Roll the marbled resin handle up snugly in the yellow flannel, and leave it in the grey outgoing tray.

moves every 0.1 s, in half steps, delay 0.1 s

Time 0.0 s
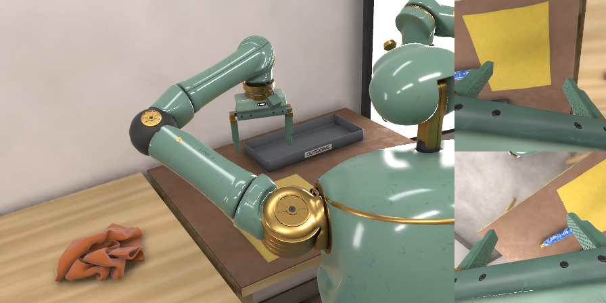C527 R591628519499600500401499490110e660592508 L507642523499600499401499490110e454605477

hold
L501498498 B500499504
B501496514
R501498498 B502492527
R501498498 L500500500 B503489539
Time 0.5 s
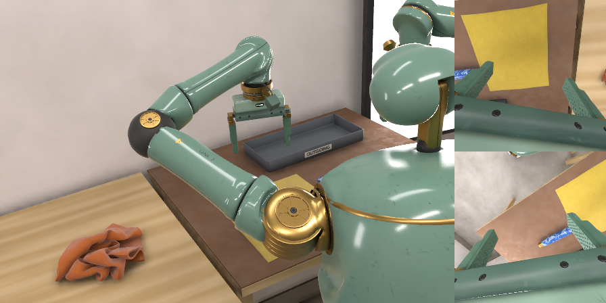C527 R588628520499600500401499486110e658592512 L504642521499600499401499486110e453604472

B504486551
B505483561
B506481568
B507479575
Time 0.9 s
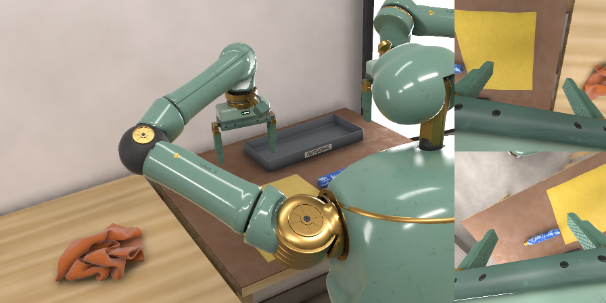C527 R579627523499600500404499472110e650592523 L495642511500600499404499471110e452605459

B507479577
B507479577
B507480573
B506481568
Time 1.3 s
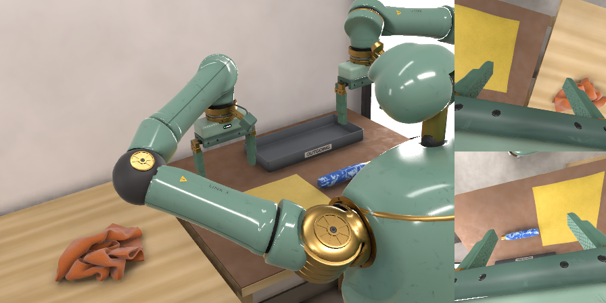C527 R563627525499600500413499451110e633592541 L484642495500600499413499451110e454605434

B505483559
B504487548
B503490536
B501493523
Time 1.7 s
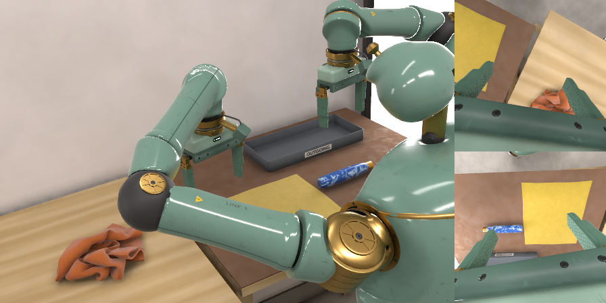C527 R551627524499600500423499436110e614592554 L479642481500600499423500436110e461605413

hold
hold
hold
hold
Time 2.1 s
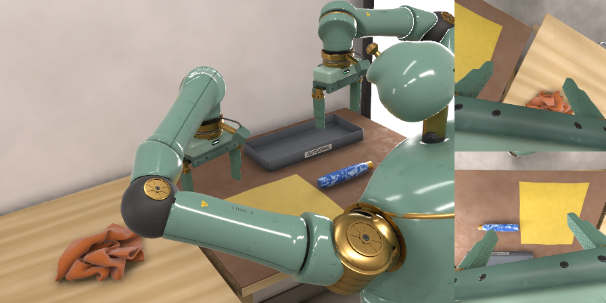C527 R550627524499600500424499435110e613592555 L479642479500600499424499435110e462605411

R504514515500516500460 L503510502500516500460
R508528527500530500500 L505520503500532500460
R508536534500536500500 L504524505500536500460
R507536536500538500500 L504524505500538500468
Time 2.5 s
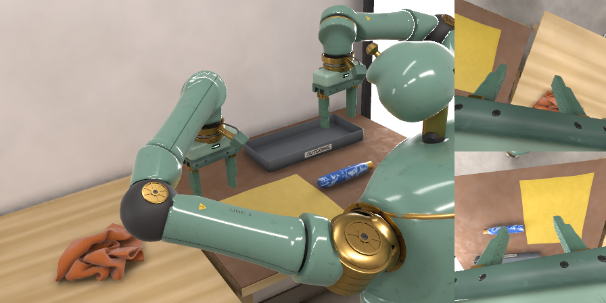C527 R551631528499600500416499446070e615594556 L479645480500600499415500447070e461607412

R508534534500538500500 L504524505500538500500
R509534533500538500500 L505524506500538500500
R509536533501536498500 L504524505502538501500
R508534534501536498500 L505524503500538500500
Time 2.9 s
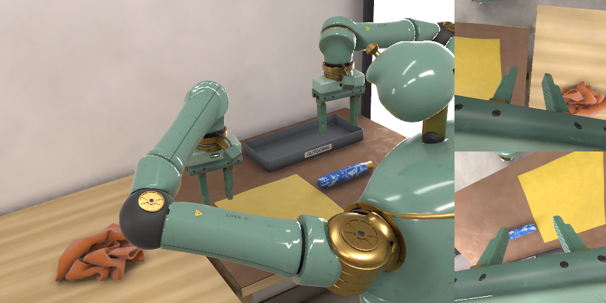C527 R553639535499600499404499473070e618600560 L480650482500600499404500473040e459612414

R506534533500538500500 L505524503500536500500
R506534533502538501500 L504524505500536500500
R509534533502536501500 L504524505500536500500
R508534534500536500500 L504524505500538500500
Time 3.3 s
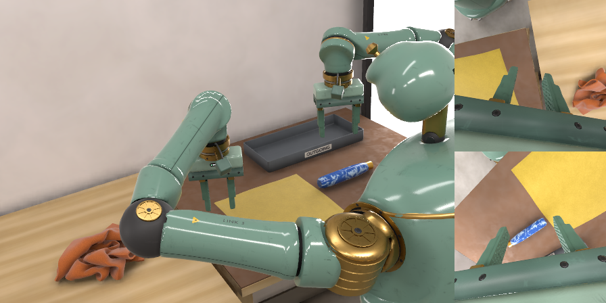C527 R554648544499600500400499504070e623606563 L481657483500600499400500503040e458618416

R508536534500536500500 L504524505502538501500e495536511
R506534533500536500500 L504524505502536501500
R507534532501538498500 L505526503500536500500
R508534534503538499500 L505524503500538500500
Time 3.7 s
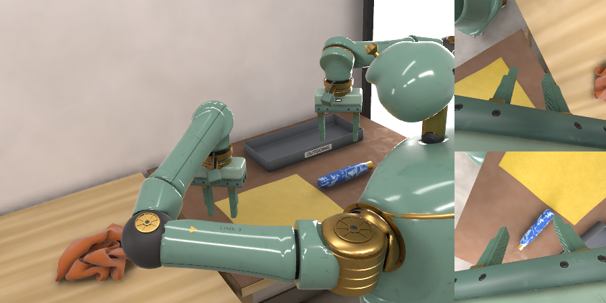C527 R556655551500600499404500528070e625611565 L481661484500600500404500528040e457624418

R508534534502536501500 L505524506500538500500
R506534533500536500500 L505524506500536500500
R506534533500538500500 L504524505500538500500
R508534534502538501500 L504524505502538501500
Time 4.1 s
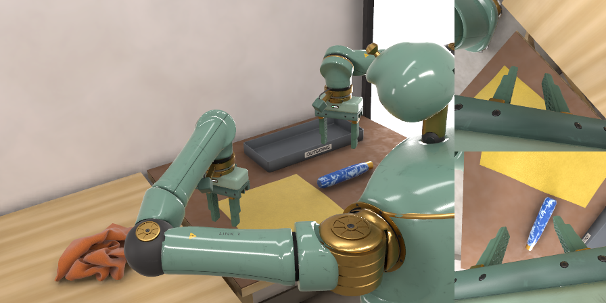C527 R557663559500600499417500556070e628617566 L482668485500600500418500557040e457631420

R509534533502536501500 L505524503502536501500
R509534533501536498500 L505524503500536500500
R506536533501536498500 L504524505500538500500
R506536533502536501500 L503524507500538500500
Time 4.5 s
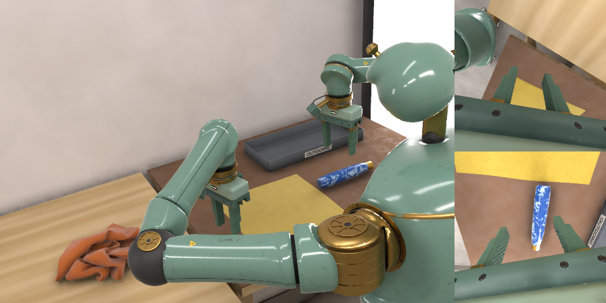C527 R559670565500600500433501574070e630621567 L483672486500600500434500575040e457636421

R509534533502538501500 L504524505500538500500e505536511
R507532532500536500500 L505522503502534501500e506536509
R504518519500520500500 L503514502502520501500
R501506506
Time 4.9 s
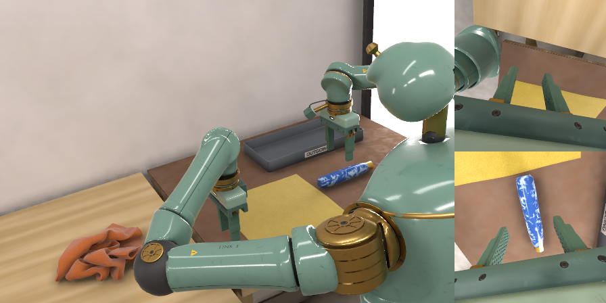C527 R560678573500600499455501589070e632626567 L484678487500600500456500590040e458644423

hold
hold
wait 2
L501498498
R501496498
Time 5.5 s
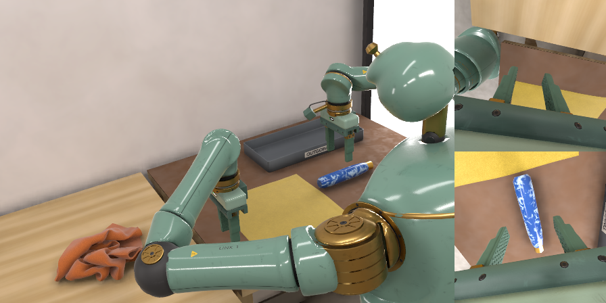C527 R560678573500600500455500589070e632626567 L484678487500600500456500590040e458644423

hold
hold
hold
R517540507
R530576513
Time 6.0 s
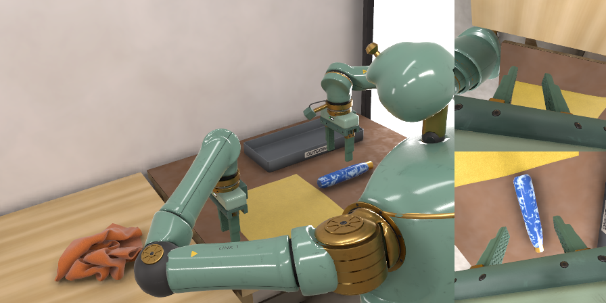C527 R560678573500600500455500589070e633627567 L484677487500600500456500590040e458643423

R528578512500502500500
R514558505
R503546499
R501538498
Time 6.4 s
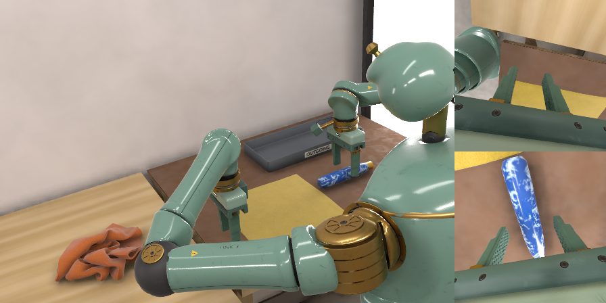C527 R565692575500600500456500590070e636633567 L484677487500600500456500590040e458643423

R503524499
R500510500
R500502500
hold
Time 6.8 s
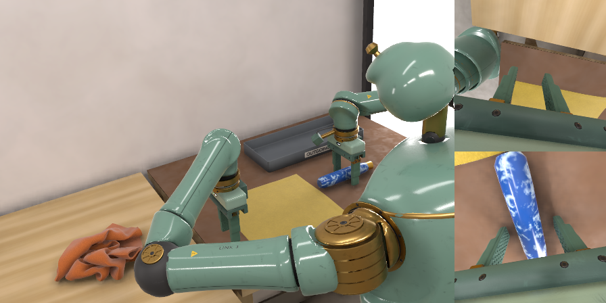C527 R565698575500600500456500590070e636636567 L484677487500600500456500590040e458643423

R501498498500500500460
R501498498500500500460
R500498500500500500460
R500498500500500500490
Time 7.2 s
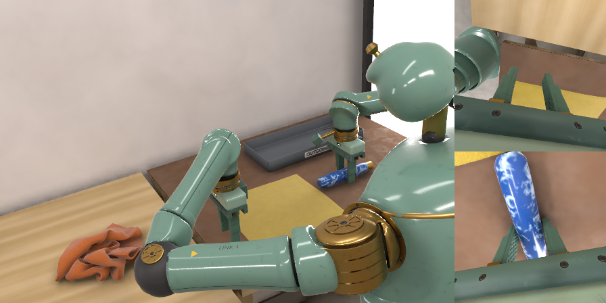C527 R565698575500600500456500590035e636636567 L484677487500600500456500590040e458643423

R501498498500500500490
R501498498500500500490
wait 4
R500464500
R498430499
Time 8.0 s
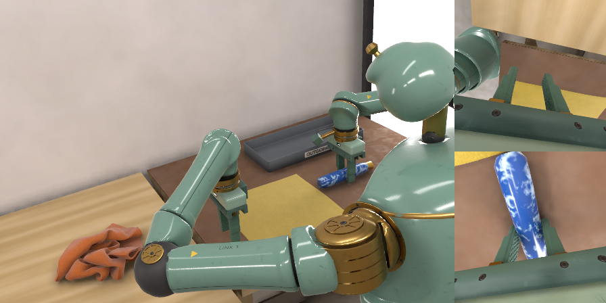C527 R565698575501600500456501590035e636635567 L484678487500600500456500590040e458644423

R496414492
R488418482
R468440461
R450466439
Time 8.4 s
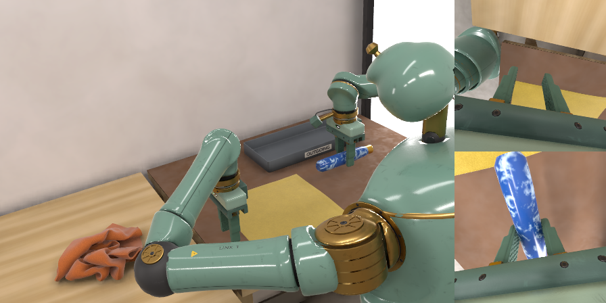C527 R564682573500600500456500590035e635628567 L484677487500600500456500590040e458643423

R440486425
R437494421
R437498421 L501498498
R436498423
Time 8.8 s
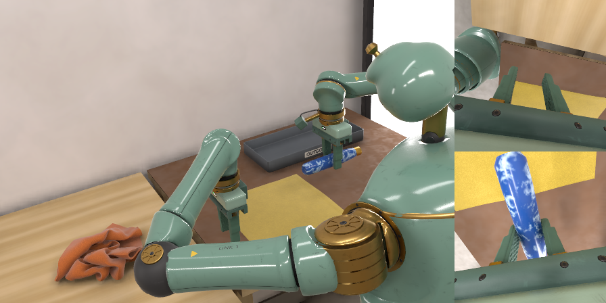C527 R552678559501600500456500590035e622626567 L484678487500600500456500590040e458643423

R436502423
R439506422
R439514422501500503500
R440522425501502503500
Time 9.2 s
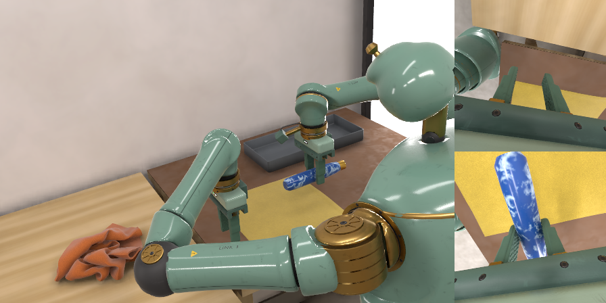C527 R538679543501600500456501590035e605627565 L484677487500600500456500590040e458643423

R441532426e424532470
R447536432
R468524459
hold
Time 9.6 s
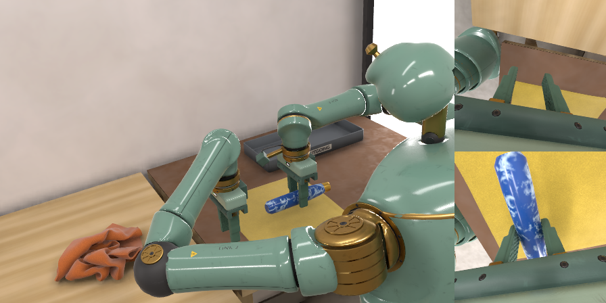C527 R524686526501600500457500590035e588633558 L484678487500600500456500590040e458643423

hold
hold
hold
hold
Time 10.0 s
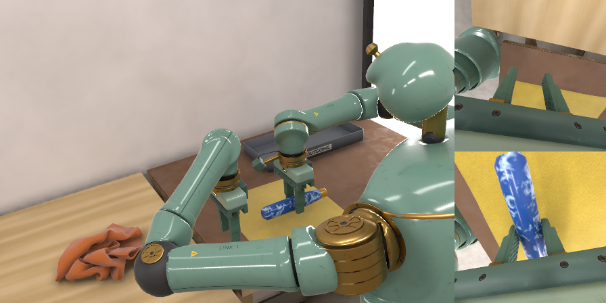C527 R524687526500600500457500590035e588634558 L484677487500600500456500590040e458643423

R509524501
R513550502
R512554501
R506538499
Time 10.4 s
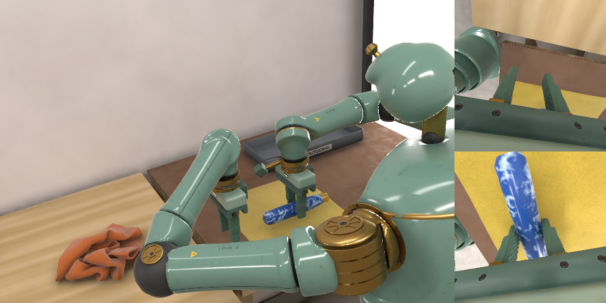C527 R525692526500600500457500590035e589637558 L484677487500600500456500590040e458644423

R503522499
R500508500500500500518
R500502500
hold
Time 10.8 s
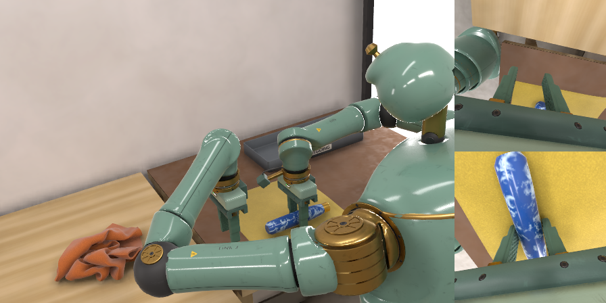C527 R525698526500600500457500590051e589640558 L484677487500600500456500590040e458643423

hold
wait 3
R503460499 L537510510
R507426497 L571520524
R532428488 L586524530
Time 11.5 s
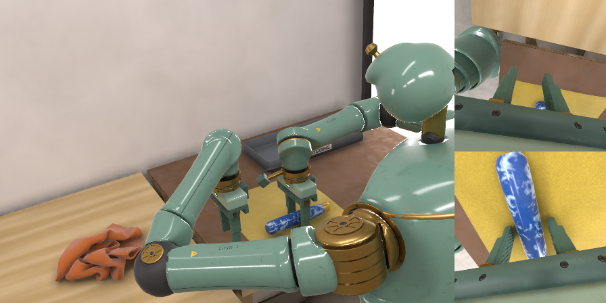C527 R525695526500600500457500590053e590639559 L487678488500600500456500590040e458644425

R563454475500500500488 L586526527
R586482466 L584528526500502500500e525520566
R595504463e551518520 L580530525e529526564
R591526465 L559544521e527540542
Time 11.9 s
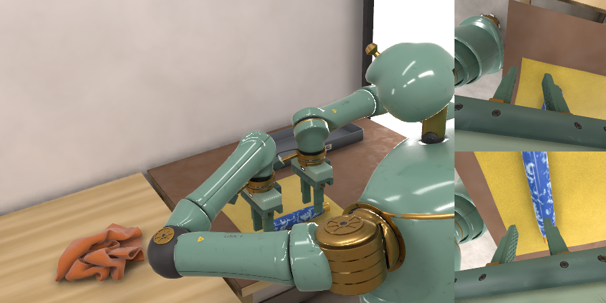C527 R539685520499600500457499590041e599634563 L507685495500600500457500590040e464648442

R573542470 L534558511e520550516
R542554480 L512554503e514548500
R516556491 L503544499e509540494
R504546498 L500532500e507530493
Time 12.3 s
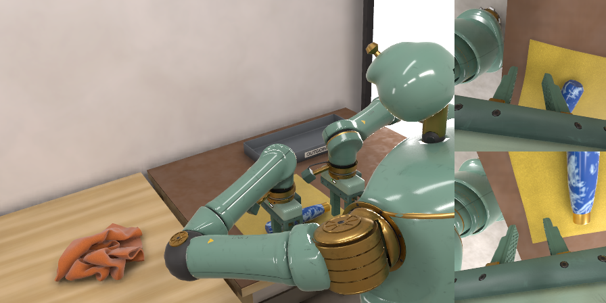C527 R551693516500600500457499590041e604640564 L514695497500600500457500590040e467655444

R501532498 L500524500e506522495
R501516498 Le504512498
L501504498
hold
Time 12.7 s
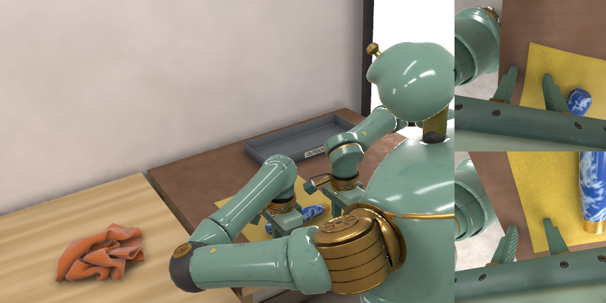C527 R552699516499600501457499590041e604644564 L514700497500600500457500590040e468661442

hold
R499508504 L497504505
R497506508497500498487 L494508508500500500488
R495506511 L494508513
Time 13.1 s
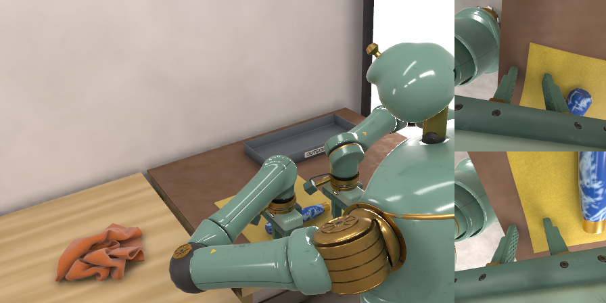C527 R552699516500600501457499590040e605643564 L514700497500600501457499590039e468661443

R493506514498500499479 L493508514498498499476
R493506514 L493508514
R495506514498500499493 L492508512497500501461
R497506512498500499493 L494508508
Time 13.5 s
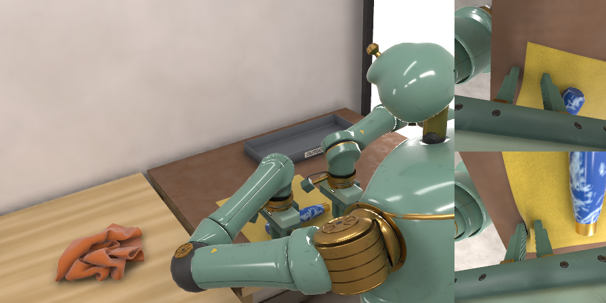C527 R550699518500600500456500590015e605643564 L512700500500600501456499590019e469661444

R497506508500500500495 L496508507
R497506505
hold
L499508502500500500500
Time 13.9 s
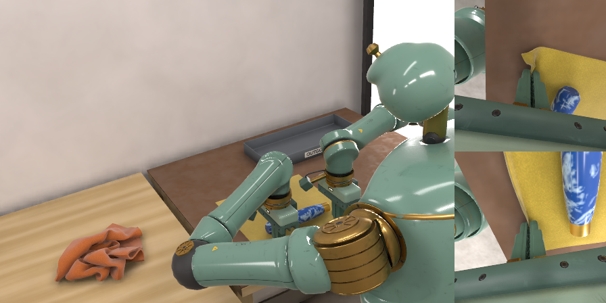C527 R550699520499600500457500590003e606643565 L512700501500600500457500590002e469660445

hold
R501502503 L499504502
R502484508 L501484506
R501462513 L500460510
R496448519 L496446519
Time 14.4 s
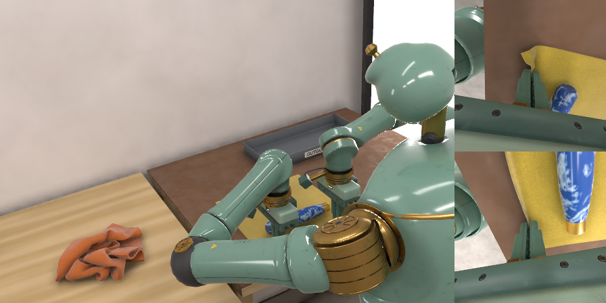C527 R550697521500600500457500590003e606642565 L511698502500600500457500590002e469659445

R489446527 L489446527
R481458538 L481458538e508474524
R477472547 L477470547
R474486552 L477486552
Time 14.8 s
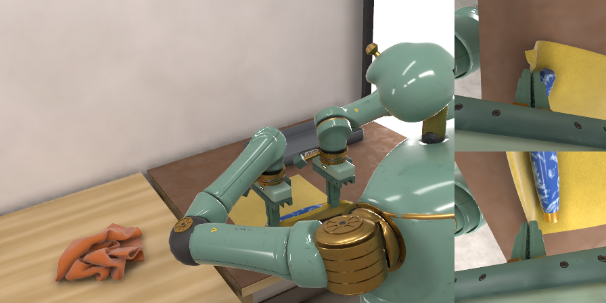C527 R547687528500600500456500590003e608635566 L509688509500600500457500590002e469651450

R474500552 L474498552
R476514549 L475512551
R481520543 L478520543
R489514524 L489516524
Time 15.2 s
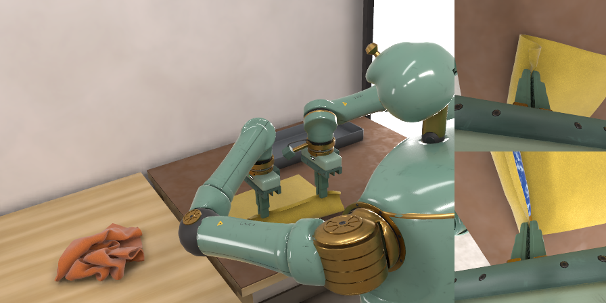C527 R541688540500600500457500590003e608634566 L503689521500600499457501590002e474651457

hold
R501500498501500498500
hold
L500500500
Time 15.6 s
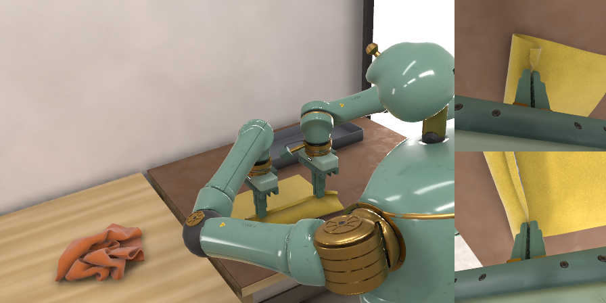C527 R541689541500600500456500590003e608634566 L502690522500600500457500590002e474652458

R500500500500500500528 L500500500500500500528
R497498505 L498498506
R493498514 L493498514
R486498527 L486498527e516508516
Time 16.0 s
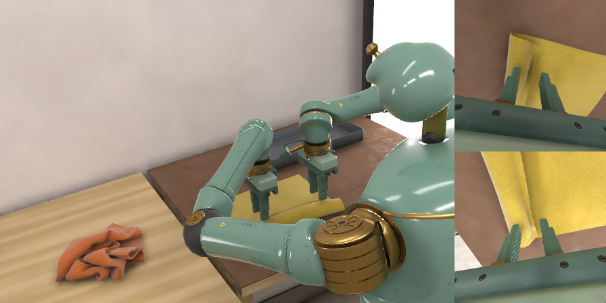C527 R540689542500600500456500590031e608634566 L502690523500600500457500590030e475652458

R482498536 L482498536
R481480538 L484486535508510503500
R484456538 L485472529518520510500
R496448538 L491470520522526515500
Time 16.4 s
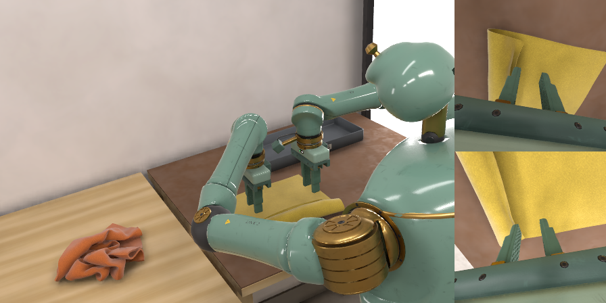C527 R536684550500600500457500590031e606630565 L498687531497600505463494593030e478653462

R509456547 L497474515522528515500
R526476551 L505480511519528515500
R538490555 L508486506520528516500
R546496553 L513490502519528518500
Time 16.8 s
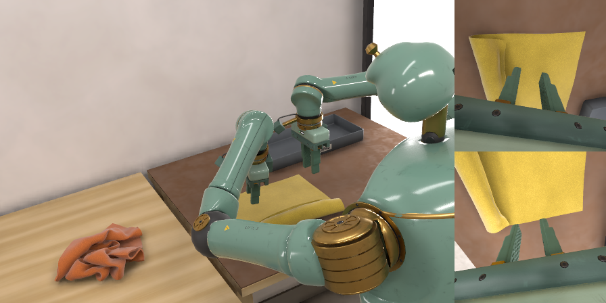C527 R541678561500600500456500590031e612626566 L498683533489597522485477596030e478657460

R546498553 L516490498518526520500
R546498553 L516492498518526520500e506534487
R546498553 L517494497518526520533e509538487
R546500550 L515494496517524521500
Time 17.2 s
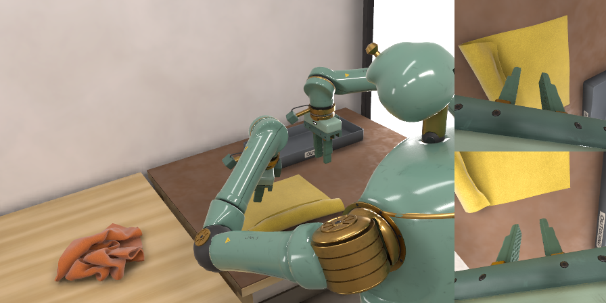C527 R549678571500600500456500590031e620625567 L501682533483592536505465593030e479662458

R547500551500500500535 L515492496516524523500
R546498553 L517494497515524525500
R544498552 L518494498515524525500
R531498536 L517494497515522525500
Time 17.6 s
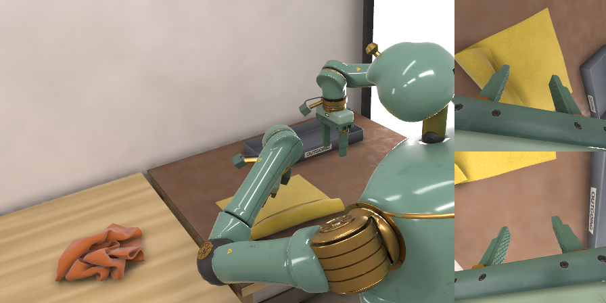C527 R561678584500600500456500590066e631625567 L505680533475582552531456584063e480669454

L517494497514522526500
L517496497513522528500
L515498496513520528500
L515500496513518528500
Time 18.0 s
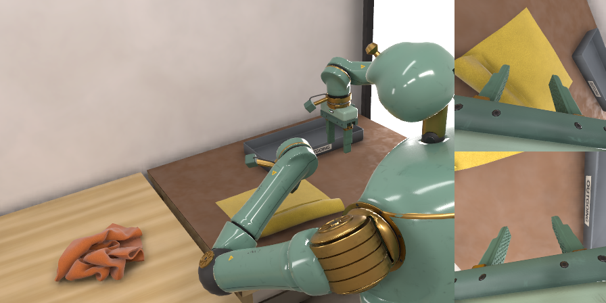C527 R562678586500600500456500590066e632625567 L508679532469570564553457573063e480673451

L518502495513518528500
L518504495513518531500
L518504495513516531500
L518506495511516530500
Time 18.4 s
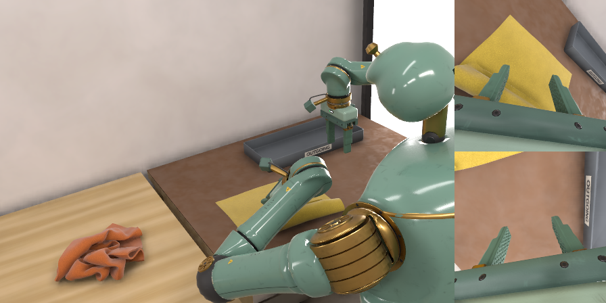C527 R562678585500600500456500590066e632625567 L512680531464556574570464561063e479674448

L518510495510514531500
L516514494511512534500
L518516495511512534500
L518516495511512534500
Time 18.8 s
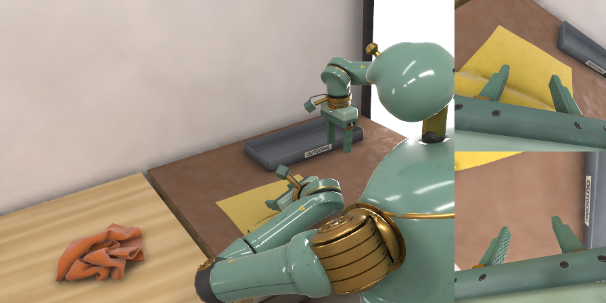C527 R562678585500600500456500590066e632625567 L515682530460543581582477552063e478674447

L516516494511510534500
L516516494509508533500
L519516494509508533500
L513520495506506523500
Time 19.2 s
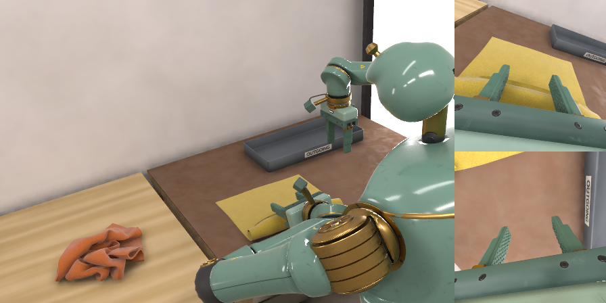C527 R562678585500600500456500590066e632625567 L519686529458524587590497544063e479675447

L506524495503502509500
L501518496
L502508497
L501506498
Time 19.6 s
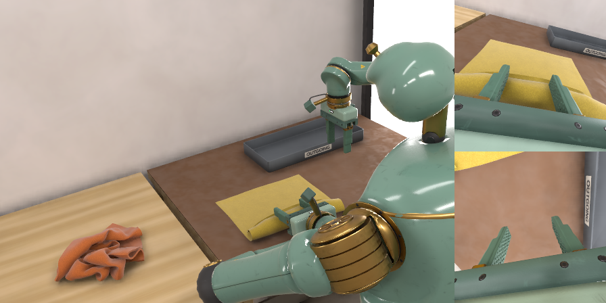C527 R562678585500600500456500590066e632625567 L520689529457520588590500543063e479676447

hold
hold
L499506502
L486508527
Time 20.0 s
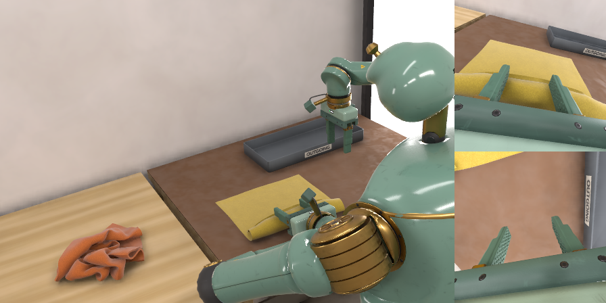C527 R562678585500600500456500590066e632625567 L520689529457519588590500543063e479676447

L473510554
L466510568e494462530
L466510568e496462531
L467512567e500466529
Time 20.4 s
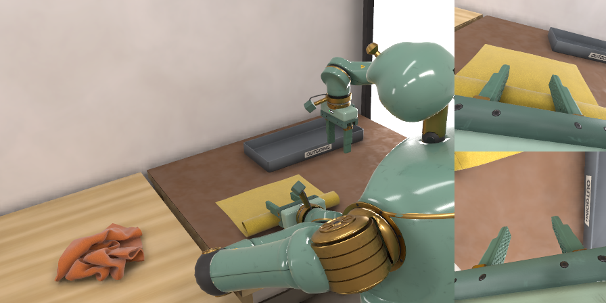C527 R562678585500600500456500590066e632625567 L515690540457520588590500544063e478671451

L468508561e502470526
L482492536
L499474502
L519468462
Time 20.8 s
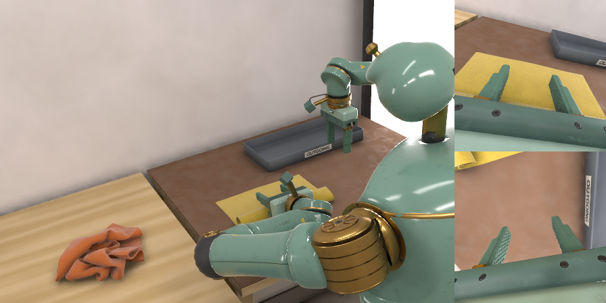C527 R562678586500600500456500590066e632625567 L510690550457521588590500544063e479665456

L531478436
L528504444
L514522469
L505520489
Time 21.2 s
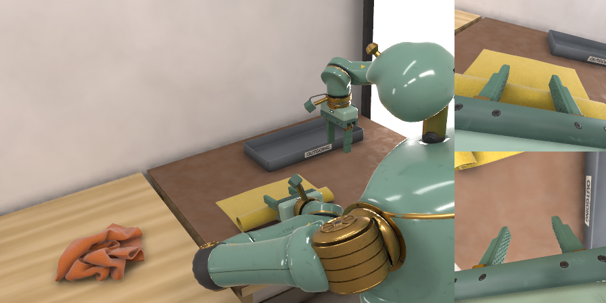C527 R562678585500600500456500590066e632625567 L515688540458521588590500543063e477668452

L502506497
hold
hold
L486506527
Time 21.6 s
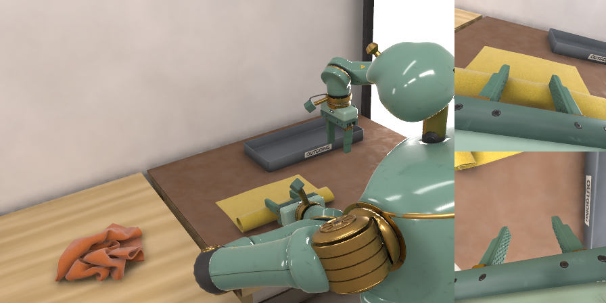C527 R562678585500600500456500590066e632625567 L515689539457520588590500544063e478670451

L473508557e499468526
L466512571e502464533
L466510568e506470531
L467510567e510474528
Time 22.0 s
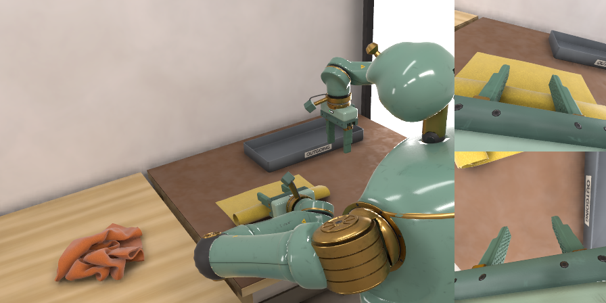C527 R562678585500600500456500590066e632625567 L510690551457520588590500544063e478665456

L468506561e511476527
L481490535
L499472502
L519468462
